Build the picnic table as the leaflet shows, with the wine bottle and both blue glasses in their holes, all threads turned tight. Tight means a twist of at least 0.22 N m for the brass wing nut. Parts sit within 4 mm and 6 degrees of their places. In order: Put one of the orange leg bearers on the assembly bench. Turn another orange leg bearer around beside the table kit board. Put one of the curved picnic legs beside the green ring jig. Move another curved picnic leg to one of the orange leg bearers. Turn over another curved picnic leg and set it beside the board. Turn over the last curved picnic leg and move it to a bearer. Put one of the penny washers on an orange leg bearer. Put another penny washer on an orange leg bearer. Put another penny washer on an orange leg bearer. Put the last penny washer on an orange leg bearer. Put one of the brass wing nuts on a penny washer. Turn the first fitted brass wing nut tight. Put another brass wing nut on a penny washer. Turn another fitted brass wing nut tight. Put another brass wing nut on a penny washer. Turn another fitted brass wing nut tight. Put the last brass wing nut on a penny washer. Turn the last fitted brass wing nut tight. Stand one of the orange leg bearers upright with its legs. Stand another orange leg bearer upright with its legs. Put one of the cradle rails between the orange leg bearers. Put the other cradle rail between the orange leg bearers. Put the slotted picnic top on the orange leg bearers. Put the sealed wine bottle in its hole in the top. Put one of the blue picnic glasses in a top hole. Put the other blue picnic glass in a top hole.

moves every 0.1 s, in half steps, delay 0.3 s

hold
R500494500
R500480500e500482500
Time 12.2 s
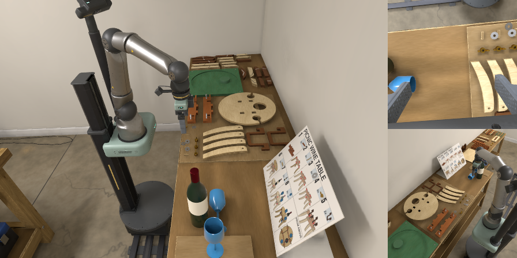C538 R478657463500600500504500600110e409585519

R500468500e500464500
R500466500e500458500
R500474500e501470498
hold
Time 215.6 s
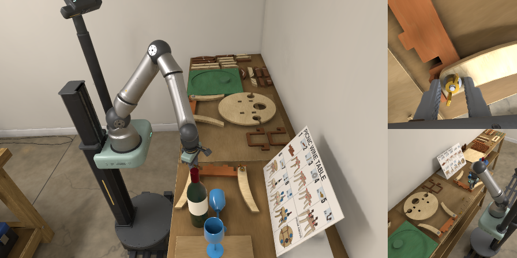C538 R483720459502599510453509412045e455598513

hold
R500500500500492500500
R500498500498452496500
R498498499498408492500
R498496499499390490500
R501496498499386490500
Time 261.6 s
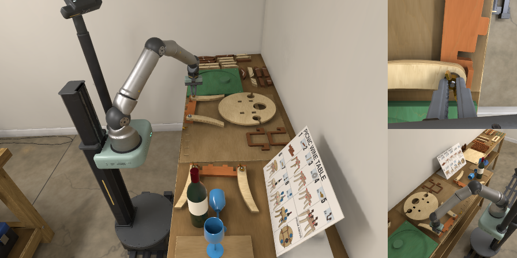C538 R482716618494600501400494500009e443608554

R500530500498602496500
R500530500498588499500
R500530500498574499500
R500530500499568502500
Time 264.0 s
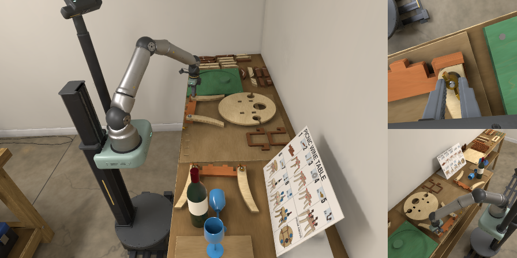C538 R483716618491600502527501596016e431610565

R503480499499500502536
R504460498499496502500
R501458479500476500500
R494470461503452499500
R489484443503434499500
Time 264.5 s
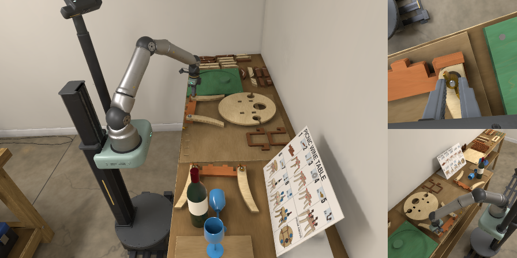C538 R483714618491600501527501596024e431610564

R488494433503422499500
R488500430503418499500
R488500430503418499500
R485500431503418499500
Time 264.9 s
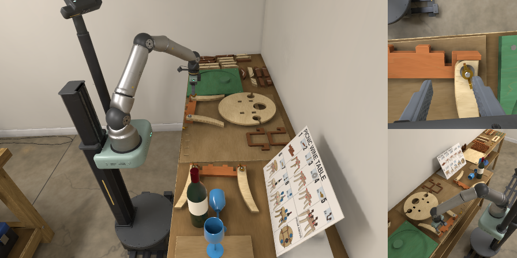C538 R482707610491600500494500600052e430603557

R485500431503416499500
R487500432503418499500e493472455
R487500432504418500500e491474454
R487500432504418500500
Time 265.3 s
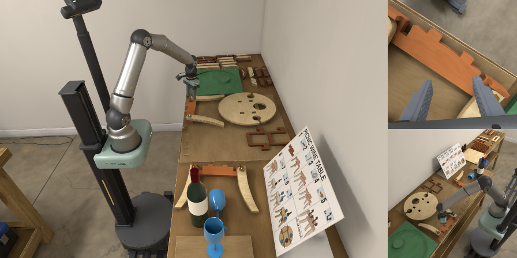C538 R479707595493600497436497577052e431595545

R488500430503418499500
R487500432503416499500
R487500432503416499500
R487500432503418499500
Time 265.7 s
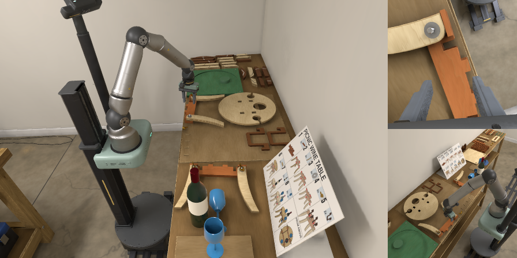C538 R476707579495600497403496524052e429589534

R487500432503418499500
R487500432503416499500
R487502432503418499500
R487514435504418500500
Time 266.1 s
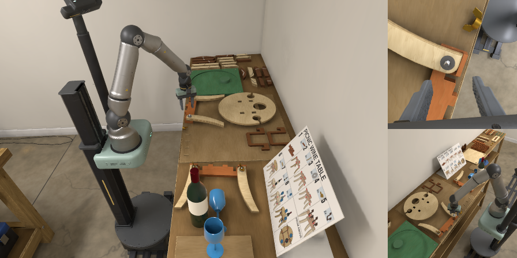C538 R474707566498600497405497469052e427584523

R487530439504424500500
R493560460503450499500
R496580483500478500500
R499556497
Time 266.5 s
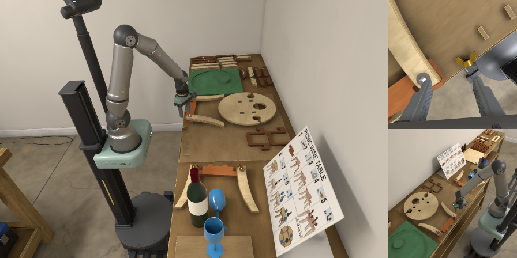C538 R470708549500600499448499415052e423581514

R498518499
R498500499501500498500
hold
hold
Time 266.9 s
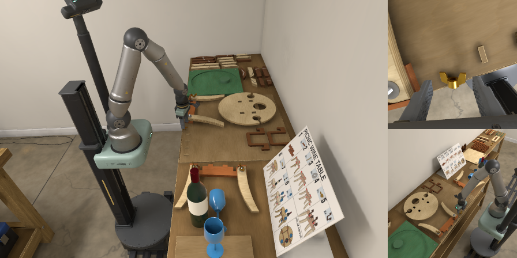C538 R469721544499600500470500405052e433585515

R500520500498500499500
R500538500e527518529
R500534500
R500520500
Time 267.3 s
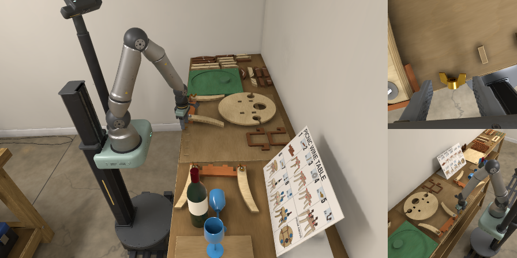C538 R469721543500600501470501405052e433585515

hold
hold
hold
hold
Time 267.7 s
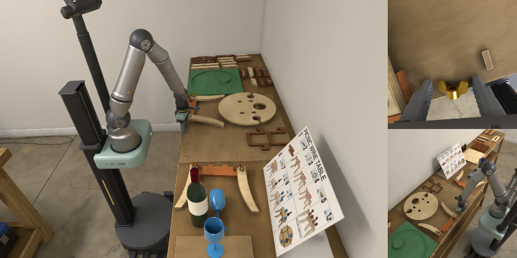C538 R469728543500600500470500405052e438588519

R500500500499500502495
hold
hold
R500500500501500498495
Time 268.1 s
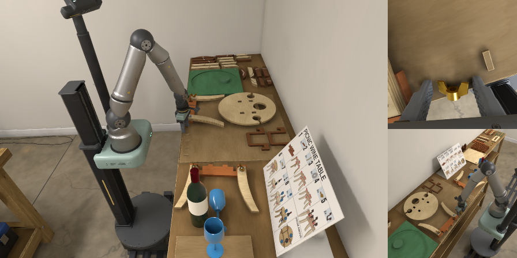C538 R469728544500600500470500405052e438588519

hold
R500500500500500500495
hold
R500500500500500500495
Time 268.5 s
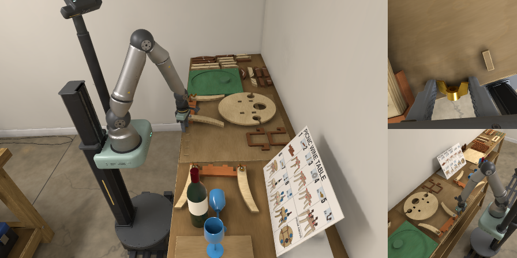C538 R469728544500600500470500405042e438588519

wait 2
R500476500
R502454497497504501500
R515456488486516496500
R534472477470530491500
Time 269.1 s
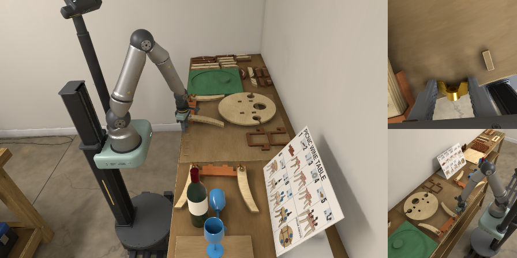C538 R469728544500600500470500405040e438588519

R549488468459544483500
R558498461451552476500
R562504459450554470500
R562504459450552463500
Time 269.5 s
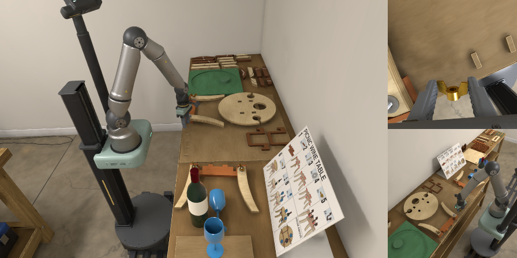C538 R473720541503599489458491409040e431585521

R560502458450548459500
R559502460453544455500
R558502461455540452500
R556504465458536451500e510592599
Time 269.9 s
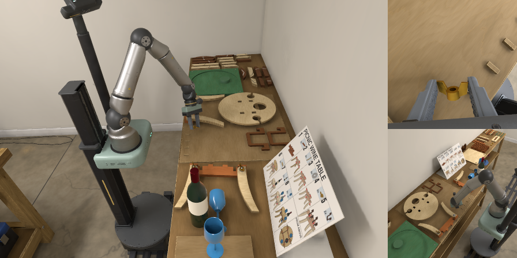C538 R486720532511587452424477440040e434593540

R538514477471524464500e511580576
R519522489484510480500
R507522493494504491500
R501516498
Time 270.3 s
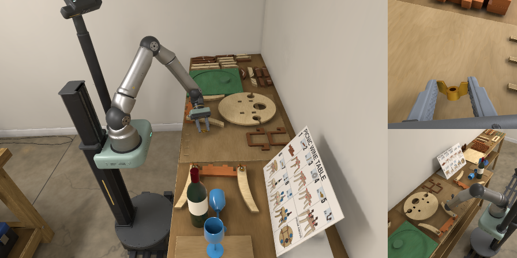C538 R499720524517560422404493474040e438611561

hold
hold
hold
R500502500500500500514
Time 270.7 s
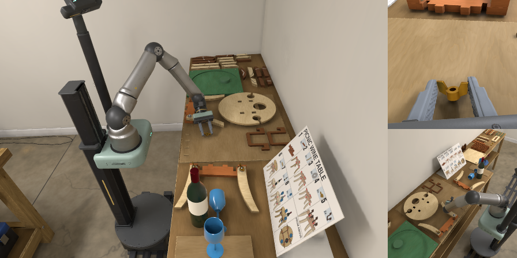C538 R501724522518553417402500479040e439619567

hold
R500500500
hold
hold
hold
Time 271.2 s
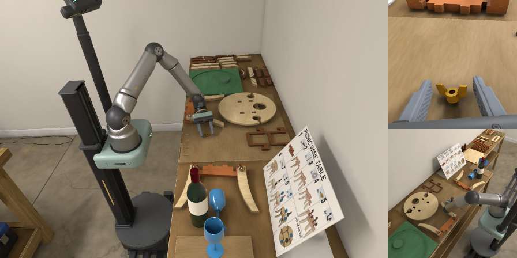C538 R501725522518553417402500479054e439619567

hold
hold
R498468511
R496440521
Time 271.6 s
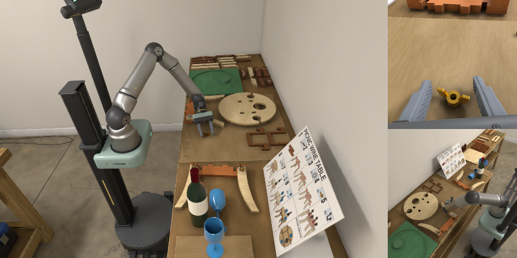C538 R501725522518553417402500479054e439619567

R496456514
R500488504
R502500501499500502500
hold
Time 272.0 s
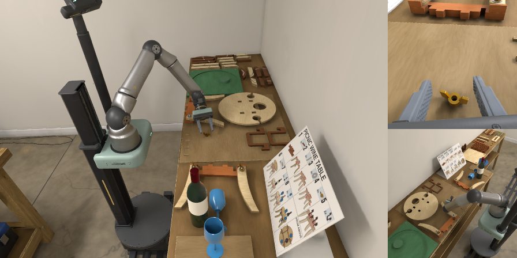C538 R500718524518553417402500479054e437614565

hold
R500506500513480525478
R501510498527462551500
R500508496533456557500
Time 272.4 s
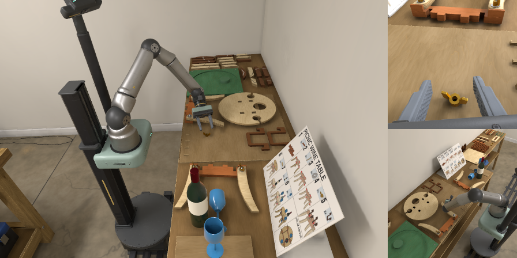C538 R501716525518553417402500479054e436613564

R500508500534452555500
R499508502533448552500
R500508500534444548500
R501506503535442542500
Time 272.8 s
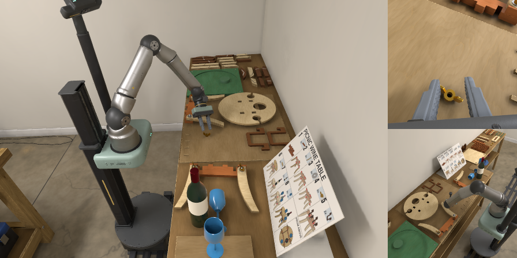C538 R501718525517570431413477456032e439604552

R499506502536440537500
R499506502537436531500
R499504502539434528500
R499502502540432523500
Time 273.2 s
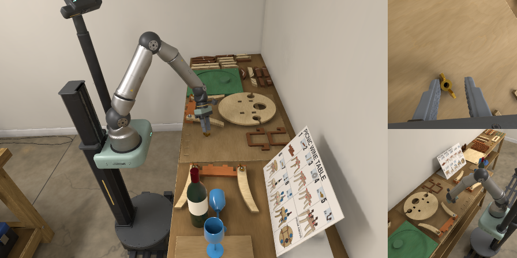C538 R500720525511590457451467419032e443594531

R501502503539438518500
R499502502524462511500
R500500500509486504500
hold
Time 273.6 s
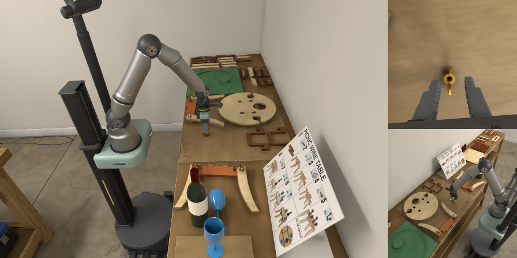C538 R500720526505599485496485401032e447591509

hold
hold
hold
R500522500
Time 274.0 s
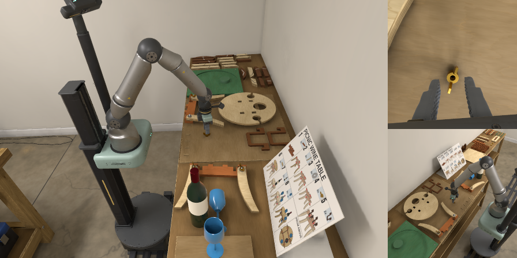C538 R500720526500600500520500402032e448592501

R500540500499498502500
R500536500e526522493
R499522502e516514489
R498510499e509506494
hold
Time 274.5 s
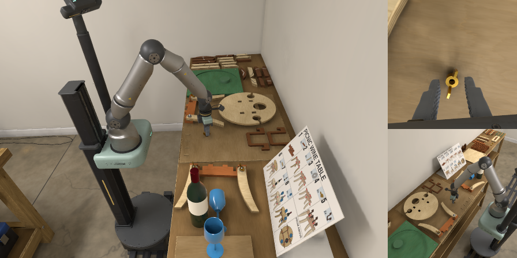C538 R500724526500600500520500402032e451594501

R500500500
hold
R500500500500500500468
R500500500
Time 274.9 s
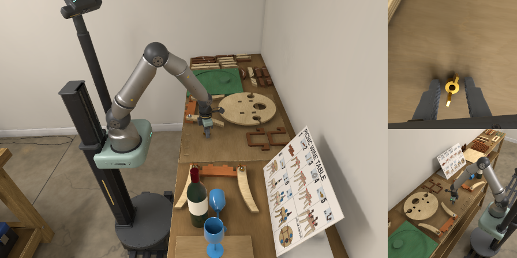C538 R500728526500600500521500402032e454596500

hold
hold
hold
hold
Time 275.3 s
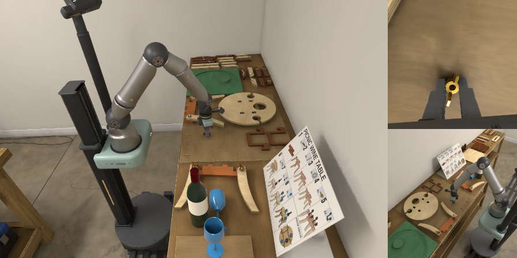C538 R500728526500600500521500402016e454596500

R500480500e487492487
R498458503e475482479
R489454514500498500500e472478489
R478462531501496503500e473480504
R465472551501494506500
R453480565501492506500
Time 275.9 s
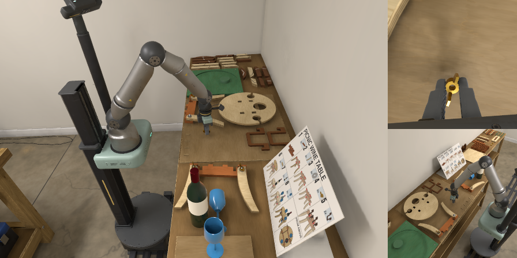C538 R500722526500600500521500402016e451594498

R450484570501492506500
R449484572501492506500
R449484572501492506500
R447486571501492506500
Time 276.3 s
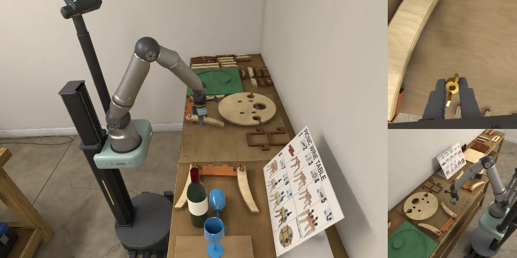C538 R493717536497600500525501403016e446590501

R447486571501492506500
R452486567503492507500
R471490541501494506500
hold
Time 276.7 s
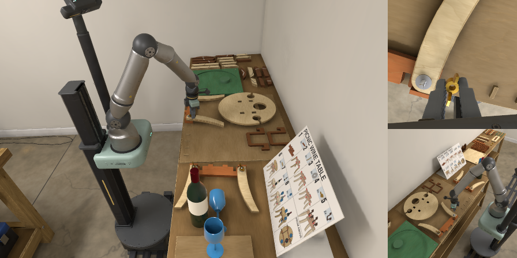C538 R480713554493600500532503405016e443589506

R499500502
R500500500
hold
R504504500
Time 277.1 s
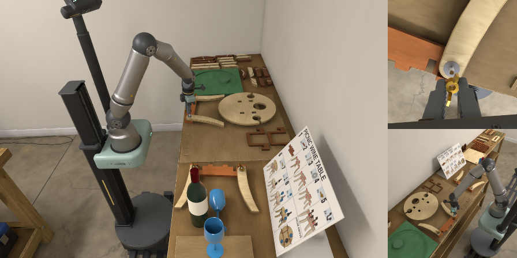C538 R474711561490599500535504406016e442589510

R508506503501500498500
R509506504
R509506504
R509508504
R506506502
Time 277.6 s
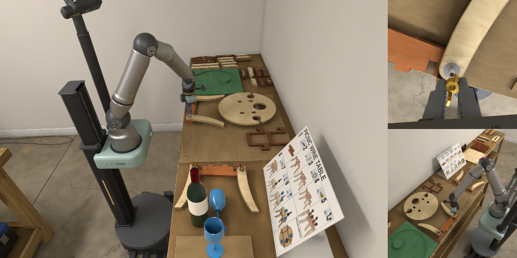C538 R475712562490600501535504406016e443589510

R502504501
R500506500
R500510500
R498510499
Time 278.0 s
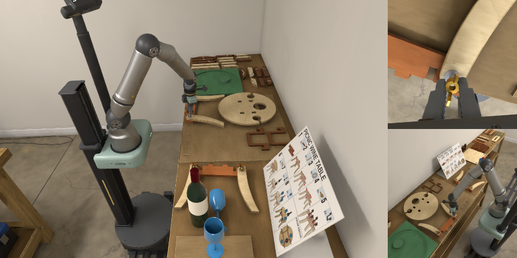C538 R477713562490600501535504406016e445590510

R500500500
hold
hold
hold
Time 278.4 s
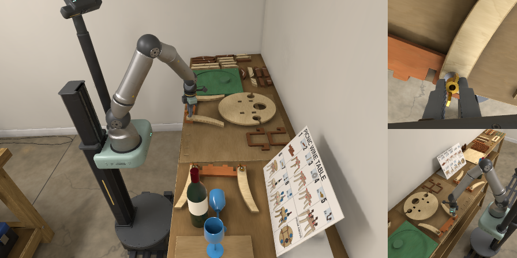C538 R477715562490600501535504406016e446591511

hold
hold
R500492500
R500484500499500497500
R492484495
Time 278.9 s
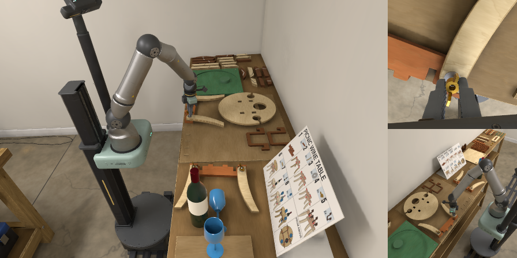C538 R477714562491600501535504406016e446591511

R483490494500500500500
R489496495
R497498498
hold
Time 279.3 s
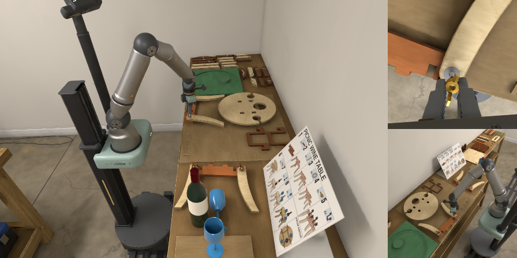C538 R476712562492600501535504406016e443589510

hold
hold
R503504502
R507506504
R508506505501500498500
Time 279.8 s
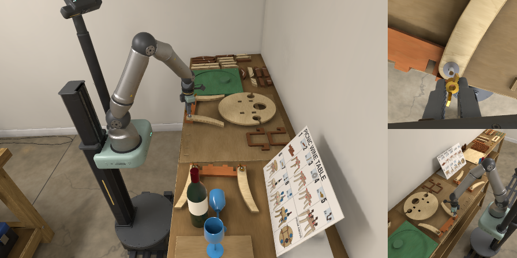C538 R474711561491600501535504406016e442588509

R509506504
R508506503
R505506503
R502504501
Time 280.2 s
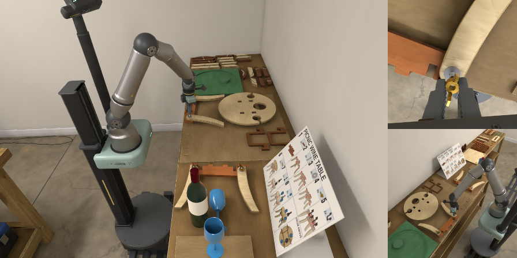C538 R476712562492600501535504406016e443589510

R500504500
R498506499
R500504500
hold
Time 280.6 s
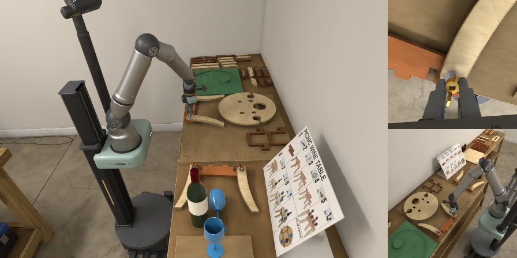C538 R477714562492600501535504406016e444590510

R500500500
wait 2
R498500499
hold
R500500500
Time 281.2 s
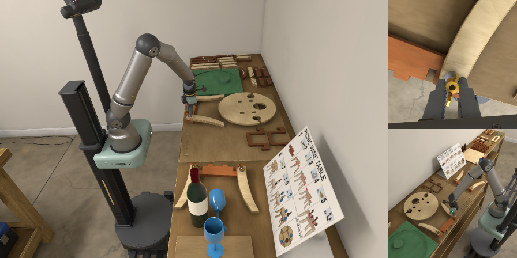C538 R477714562492600501535504406016e445590511

R502502501
hold
hold
R500502500
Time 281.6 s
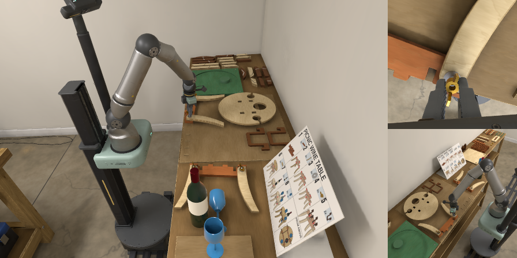C538 R477714562492600501535504406016e445590511

R498506499
R498508499
R499510502
R499508502
R500504500
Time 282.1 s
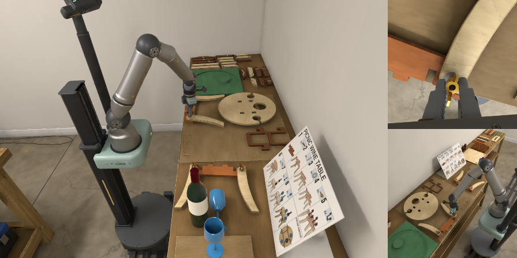C538 R477715562492600501535504406016e445591511

R500500500
hold
hold
hold
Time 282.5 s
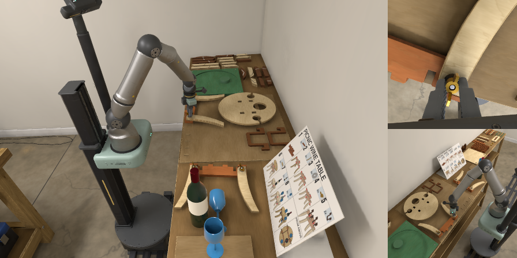C538 R476717562492600501535504406016e446591511

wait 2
R500500500496546500500
R500500500491592499500
R500500500490608501500
R500500500490608501500
R500500500487608501500
R500500500488608500500
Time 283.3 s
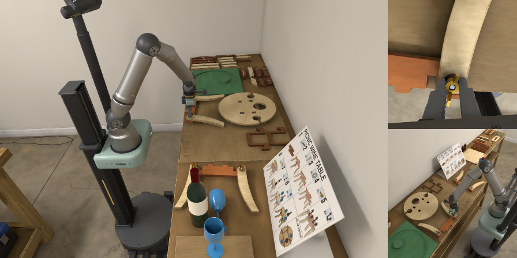C538 R476717562493600501501501400016e444590514

R500500500488608500500
R500500500490608501500
R500500500489608502500
R500500500489608502500
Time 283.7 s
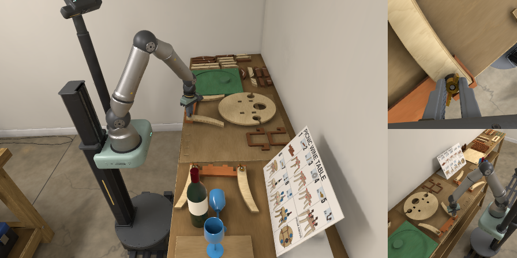C538 R476717562492600499427493432016e440589521

R500500500488608500500e482500529
R500500500488608500500
R500500500488608500500
R501500498490608501500
